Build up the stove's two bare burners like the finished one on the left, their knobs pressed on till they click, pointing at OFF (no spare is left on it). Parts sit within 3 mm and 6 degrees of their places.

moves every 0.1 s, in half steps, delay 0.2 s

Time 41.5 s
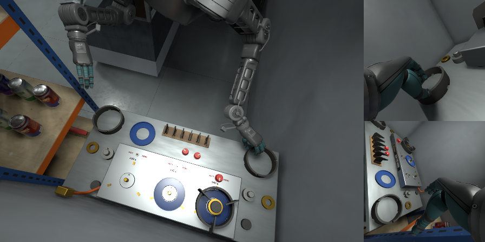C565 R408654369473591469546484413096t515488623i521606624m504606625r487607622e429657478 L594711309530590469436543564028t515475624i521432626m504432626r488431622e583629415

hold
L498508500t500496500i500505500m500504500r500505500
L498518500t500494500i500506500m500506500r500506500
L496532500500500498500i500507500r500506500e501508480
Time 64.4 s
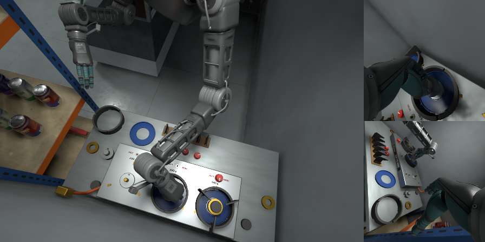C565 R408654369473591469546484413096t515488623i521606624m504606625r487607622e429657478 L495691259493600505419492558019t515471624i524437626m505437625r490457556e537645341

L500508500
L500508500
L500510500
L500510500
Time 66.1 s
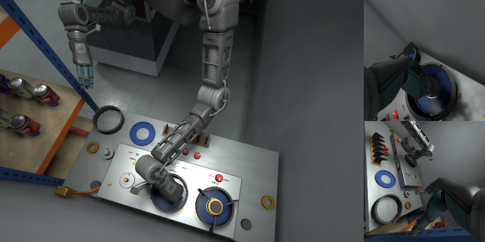C565 R408654369473591469546484413096t515488623i521606624m504606625r487607622e429657478 L495697259493600505419492558019t515471624i524437626m505437625r490457556e536645342

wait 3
R500500498 L500500500
Lt504468487m500515493
Lt502484496i498510497m500507497
L502502500t500501500i500499500m500499500
Lt500502500i500498500m500498500
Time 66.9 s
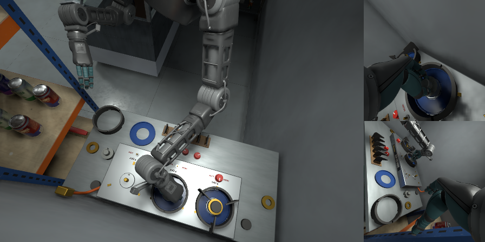C565 R408654368473591469546484413096t515488623i521606624m504606625r487607622e429657477 L495697259493600505419492558019t515471624i524437626m505437625r490457556e536645342

L502502502t500504500i500496500m500495500
Lt500510500i500488500m500488500r500501503
Lt500510500i499487499m501488500r500502506
Lt500506500i499492499m501493500r500502508
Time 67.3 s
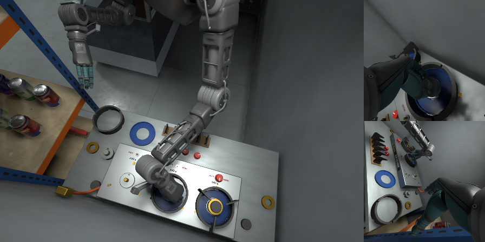C565 R408654368473591469546484413096t515488623i521606624m504606625r487607622e429657477 L495697259493600505419492558026t515475624i524433626m505434625r490457556e536645342

Lt500501500i500498500
Li500502500r500501504
Lr500500503
Lr500500502
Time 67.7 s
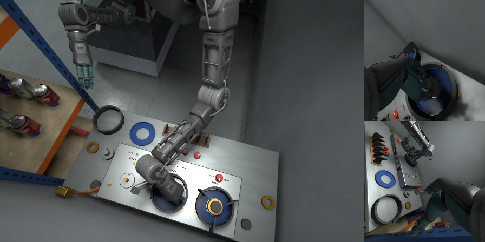C565 R408654368473591469546484413096t515488623i521606624m504606625r487607622e429657477 L495697259493600505419491558044t515483624i524423625m506425625r490459564e536645343

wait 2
L500500500498512500500
L500500500498524500500
L500500500498538498500
L498500500498548498500
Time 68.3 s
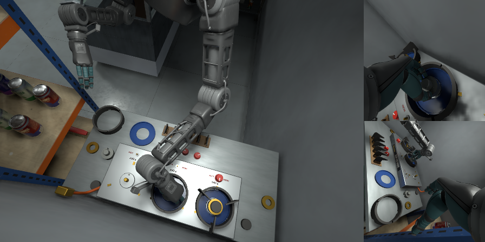C565 R408654368473591469546484413096t515488623i521606624m504606625r487607622e429657477 L495697259493600505421492560042t515482624i524425625m506425625r490460566e537645343

L498500500498554498500
L498500500498554500500
L500500500498554500500
L500500500498554500500e556478497
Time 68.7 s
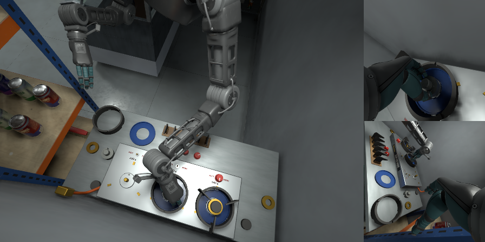C565 R408654368473591469546484413096t515488623i521606624m504606625r487607622e429657477 L495697259497600505445494583042t515482624i524425625m506425625r490460566e546645344

L500498500498554500500
L500498500496554500500
L500500500496552500500
L498500500498552500500
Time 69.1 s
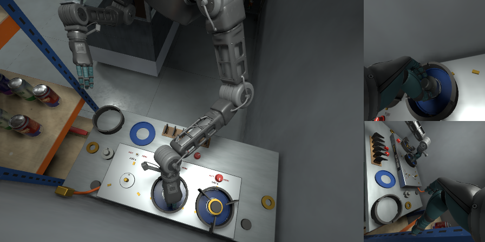C565 R408654368473591469546484413096t515488623i521606624m504606625r487607622e429657477 L495697259499600505483495598042t515482624i524425625m506425625r490460566e558640344

L498498500498554502500
L500498500498554502500
L502500500498554502500e538450474
L500500500498554502500
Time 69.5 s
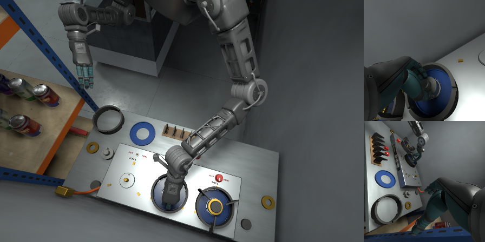C565 R408654368473591469546484413096t515488623i521606624m504606625r487607622e429657477 L495697259501600503523497597042t515482624i524425625m506425625r490460566e568634342

L500500500498554502500
L500500500498552502500
L500500500498542502500
L500498498498530502500
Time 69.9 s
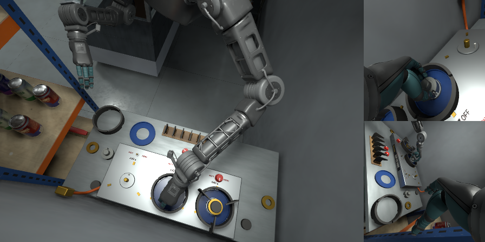C565 R408654368473591469546484413096t515488623i521606624m504606625r487607622e429657477 L495698259501600501560499580042t515482624i524425625m506425625r490460566e574623336

hold
L500500500500504500500
hold
hold
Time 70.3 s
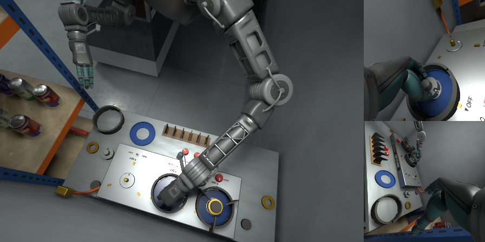C565 R408654368473591469546484413096t515488623i521606624m504606625r487607622e429657477 L495697259500600499577501564042t515482624i524425625m506425625r490460566e575617332

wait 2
L498500502
hold
L500500502
hold
L500500500
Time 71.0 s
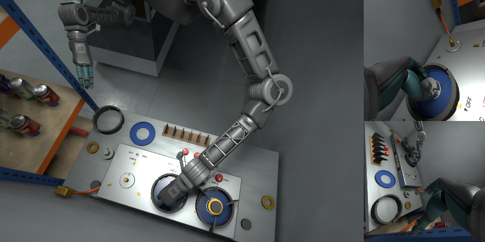C565 R408654368473591469546484413096t515488623i521606624m504606625r487607622e429657477 L495697259500600499577501564042t515482624i524425625m506425625r490460566e575617332

hold
Lt500495500i500505500m500505500
hold
Lt500495500i500505500m500505500
Lt500495500i500505500m500505500
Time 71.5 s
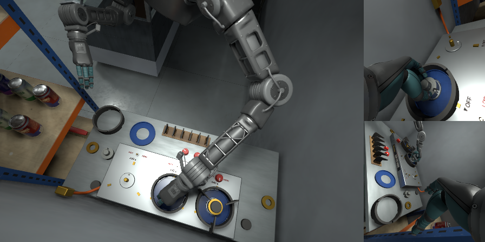C565 R408654368473591469546484413096t515488623i521606624m504606625r487607622e429657477 L495697259500600499577501564038t515480625i524427625m506427625r490460566e575617332

Lt500496500i500505500m500505500
Lt500496500i500505500m500505500
Lt500495500i500505500m500505500
Lt500495500i500505500m500501500
